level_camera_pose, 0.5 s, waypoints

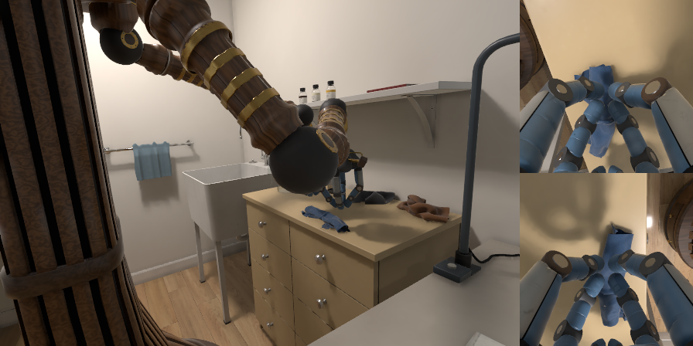R 241 260 802, 8 100 3, -91 6 41, 14, tips 0 -17 179, 17 0 179, 0 17 179, -17 0 179. L 177 260 968, 8 100 3, 41 -6 91, 13, tips 0 17 179, 17 0 179, 0 -16 179, -17 0 179. Base. Camera 494, -1 18 98, 100 7 0
R560565451508600503409506541014t500500500i500500500m500500500r500500500 L544565492508600503541494591013t500500500i500500500m500500500r500500500 B500500500

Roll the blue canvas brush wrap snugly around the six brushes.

R557565451515598509408511539014m500501500 L542566490517598505538488592014t500499500r499500500
